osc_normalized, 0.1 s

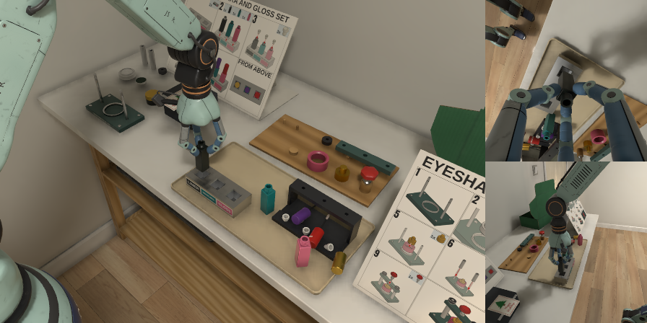R 465 106 121, 0 0 -100, 99 11 0, 22, tips 0 -17 146, 18 10 146, -17 10 146. Base. Camera 50 -519 766, 48 55 -68, 76 -65 0

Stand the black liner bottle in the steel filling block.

[-0.005, -0.004, -0.023, 0.019, -0.019, -0.014, 0.89, 0.000, 0.000, 0.000, 0.000, 0.000, 0.000, 0.000, 0.000, 0.000, 0.000, 0.000, 0.000]
